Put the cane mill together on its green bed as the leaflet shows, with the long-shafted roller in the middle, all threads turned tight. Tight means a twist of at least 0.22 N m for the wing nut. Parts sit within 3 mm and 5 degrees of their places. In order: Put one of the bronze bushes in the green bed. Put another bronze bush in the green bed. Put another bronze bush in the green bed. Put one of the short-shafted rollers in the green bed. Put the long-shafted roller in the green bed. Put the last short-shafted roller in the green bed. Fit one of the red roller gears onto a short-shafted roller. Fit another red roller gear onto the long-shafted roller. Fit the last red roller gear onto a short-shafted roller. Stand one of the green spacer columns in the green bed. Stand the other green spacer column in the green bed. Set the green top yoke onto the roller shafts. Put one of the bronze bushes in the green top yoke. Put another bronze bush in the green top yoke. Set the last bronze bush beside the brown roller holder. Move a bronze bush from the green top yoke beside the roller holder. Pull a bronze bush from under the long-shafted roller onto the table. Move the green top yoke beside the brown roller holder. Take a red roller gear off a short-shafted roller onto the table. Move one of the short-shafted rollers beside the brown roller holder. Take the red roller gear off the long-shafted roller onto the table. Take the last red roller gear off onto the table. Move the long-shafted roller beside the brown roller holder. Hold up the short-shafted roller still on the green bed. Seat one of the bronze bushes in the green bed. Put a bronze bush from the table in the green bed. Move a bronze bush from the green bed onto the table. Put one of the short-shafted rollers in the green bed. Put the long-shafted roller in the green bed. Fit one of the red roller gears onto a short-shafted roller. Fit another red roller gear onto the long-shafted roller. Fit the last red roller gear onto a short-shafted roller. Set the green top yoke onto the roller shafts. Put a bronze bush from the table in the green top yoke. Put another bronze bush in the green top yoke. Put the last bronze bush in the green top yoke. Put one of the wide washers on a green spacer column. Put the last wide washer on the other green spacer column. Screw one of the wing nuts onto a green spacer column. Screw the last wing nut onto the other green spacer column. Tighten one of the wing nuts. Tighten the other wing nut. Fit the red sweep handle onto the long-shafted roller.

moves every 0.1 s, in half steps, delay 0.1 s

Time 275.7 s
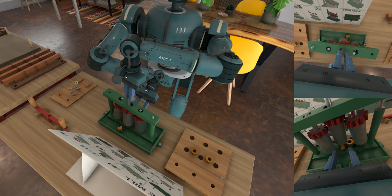C546 R489651371453544424415500553036e447598403 L483617361495599491423501564010e561572357

hold
hold
hold
R498504498500498500500 L502484502
R494510492500494500500 L502488502
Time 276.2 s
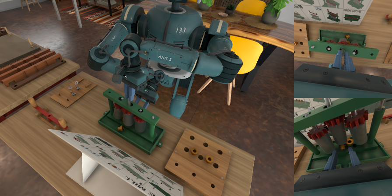C546 R489651371453544424415500553036e447598403 L483616361495599491423502563010e561571357

R492514486500492500500 L502492502
R489516484500492500500 L502496502
R490516486500492500500 L500500502
R492514488500494500500 L500502500500500500510
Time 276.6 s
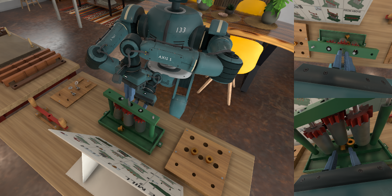C546 R488654368456544421412500548036e445597404 L483616361494599491423502564010e561572357

R494510490500496500500 L500502500500500500507
R496506494500496498500
L502506502
R500500500500500500500 L502508500
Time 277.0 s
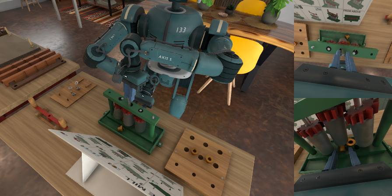C546 R486657366460544420411500545036e443597405 L483616361494599491423501563017e561572357

L500508500
L500508500
hold
hold
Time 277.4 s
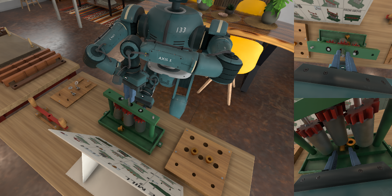C546 R486657366460544420411500545036e443597405 L483618361494599491423502563017e561573356

L500500500500500500483
hold
hold
hold
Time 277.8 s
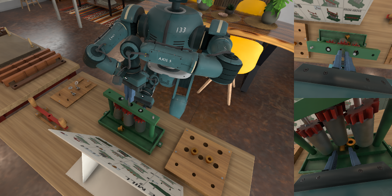C546 R486657366460544420411500545036e443597405 L483618361494599491423502563010e561573356

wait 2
R500500498
R498500496
R498502494
R496502494
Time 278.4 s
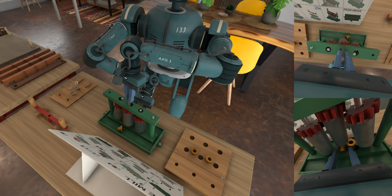C546 R486657366460544420411500545036e443597405 L483618361494599491423502563010e561573356

R496502494
R496502494498500500500
R496502494
R498502494
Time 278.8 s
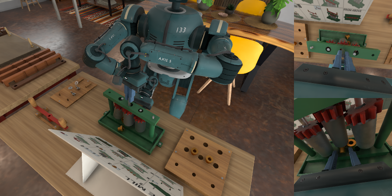C546 R485657364460543419411501545036e442596405 L483618361494599491423502563010e561573356

R498500494
R498500494
R496500494
R496500494
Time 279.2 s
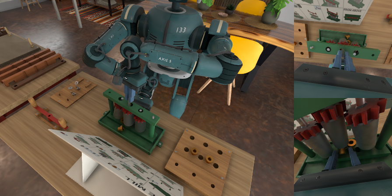C546 R485657363460543419411501545036e442596406 L483618361494599491423502563010e561573356

R496500494
R498500494
R498500494
R498500496
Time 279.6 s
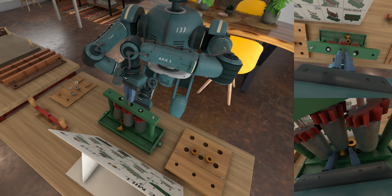C546 R484657362460543419411501545036e441596406 L483618361494599491423502563010e561573356

R498500496
R498500496
hold
R500500498
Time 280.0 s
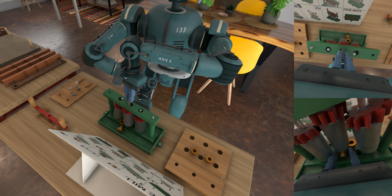C546 R483657361460543419411501545036e441596406 L483618361494599491423502563010e561573356

hold
R500500500
hold
hold
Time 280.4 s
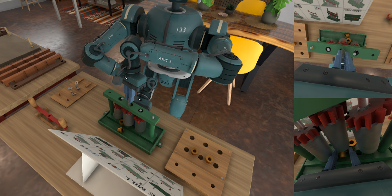C546 R484657361460543419411501545036e441595406 L483618361494599491423502563010e561573356

hold
L500498500
L500496500
L500492500
L500490500
L500488500
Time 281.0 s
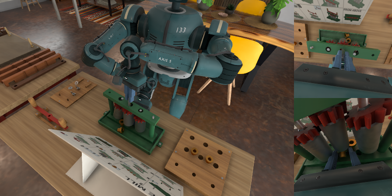C546 R483657361460543419411501545036e441596406 L483618361494599491423502563010e561573356

L500484502
L500482502500502500500
R500500500500500502464
L502480502
R500500502500500500500
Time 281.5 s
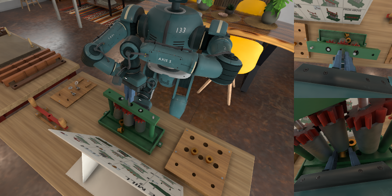C546 R483657360460543419411500545030e441595406 L483618361495599491423501564010e561573356

hold
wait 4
L500482502
hold
hold
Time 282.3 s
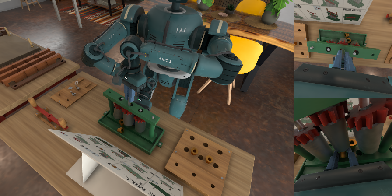C546 R484657360460543419411501545028e441595406 L483618361495599492423501564010e561573356

hold
R500498502
L502480502
R500496502
hold
R500494502 L500478502
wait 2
R500492502 L502480502
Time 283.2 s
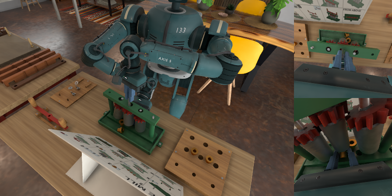C546 R483657360460544420411500545028e441595406 L483617361495600492423501564010e561572356

hold
R500490502 L502478502
hold
R500490502
hold
L502480504
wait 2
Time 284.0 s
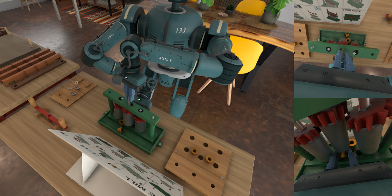C546 R483657361460545420411500545028e441595406 L483617361494599492423501564010e561572356

hold
R500492502
R500494502 L502482504
R500496502
hold
R500498502 L502484504
R500500502
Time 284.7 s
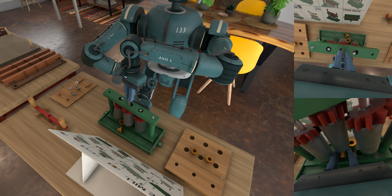C546 R483657361460544420411501545028e441595406 L483617361494599491423501564010e561572356

hold
L500484502
R500500502
hold
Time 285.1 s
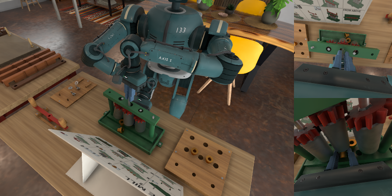C546 R483657360460543419411501545028e441595406 L483617361494599491423501564010e561572356

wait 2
R500500504
R502500506
hold
R504502508
R504502510
R506502512
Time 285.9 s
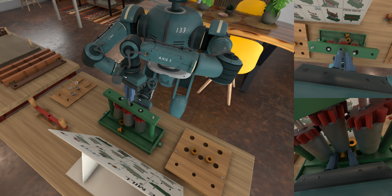C546 R483657360459543419411501545028e441596406 L483617361495599491423501564010e561572356

hold
R500500502500500500500 L500498502
hold
hold
hold
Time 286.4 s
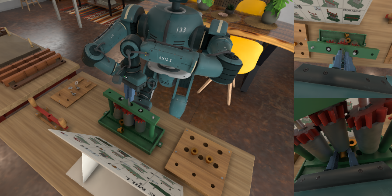C546 R483657360459542419411501545028e441596406 L483617361494599491423501564010e561572356

hold
hold
L500500500
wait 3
L500500502500500500520
hold
L500500500
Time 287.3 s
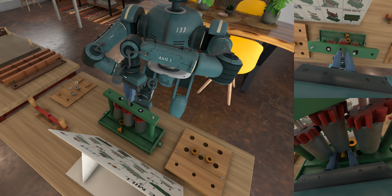C546 R483657360459542419411501545028e441596406 L483617362494599491423501564019e561572356

hold
L500500500500502500524
L502500502500512500500
L502498502500524498500
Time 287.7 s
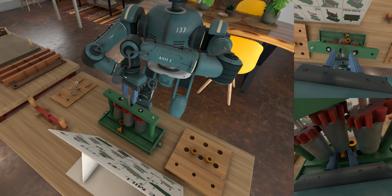C546 R483657360459542419411501545028e441596406 L483617361494599491424501565043e561573356

L502500502500532498500
L500502502500536498500
L500502500500538500500
L500500500498538500500
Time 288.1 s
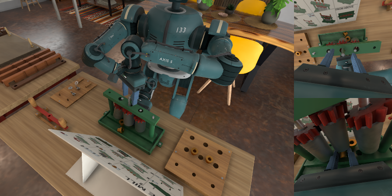C546 R483657360459542419411501545028e441596406 L484617362494600493442502582054e561574356

L502500500498538500500
L502502500498538498500
L502502500498538498500
L500502500500538500500e502496500
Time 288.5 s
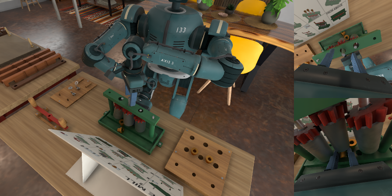C546 R483657360459542419411501545028e441596406 L484618362492600494468504595054e562575356

L500502500500538500500
L502502500498538500500
L502500502498538500500
L500502500498538500500
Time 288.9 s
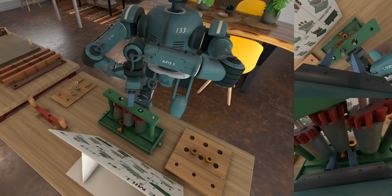C546 R483657360459542419411501545028e441596406 L484618362491599495497504600054e563575355

L500502500498536500500
L502502500498536500500
L502500500498538500500
L500500500498538500500
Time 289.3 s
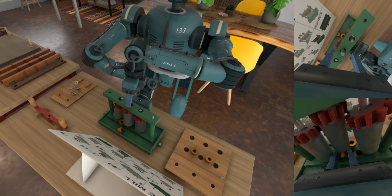C546 R483657360459542419411501545028e441596406 L485619362490599497525506597054e564576355

L500502500498536502500
L502502502498534502500
L502502502498526500500
L500500500498516500500
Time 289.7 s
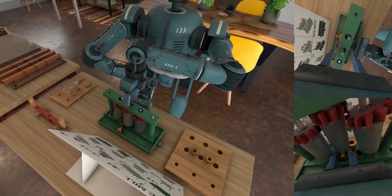C546 R483657360459542419411501545028e441596406 L485619362489599498549507587054e565578355

hold
L500500500500502500500
hold
hold
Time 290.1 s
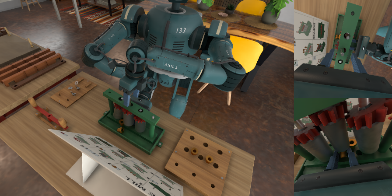C546 R483657360459542419411501545028e441596406 L485619361489599499554507584054e565578355

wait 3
L498508502
L498518502498500500500
L496524502
L496526502e496502500
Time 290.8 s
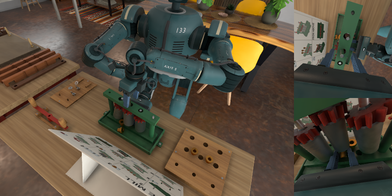C546 R483657360459542419411501545028e441596406 L484622362489599498554508584054e565579354

L496522502e496504500
L498516500
L500514500
L500512498
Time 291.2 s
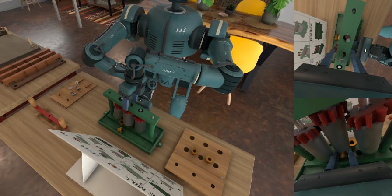C546 R483657360459542419411501545028e441596406 L484626362489599498554508584054e565581354

L498510500
L498508500
hold
hold
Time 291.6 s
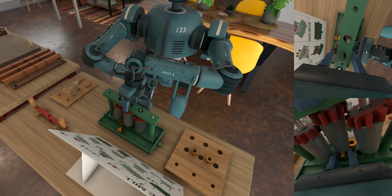C546 R483657360459542419411501545028e441596406 L484628362489599498554508584054e565582354

L500500500500500500460
L500500500500500500460
L500500500500500500460
L500500500500500500460
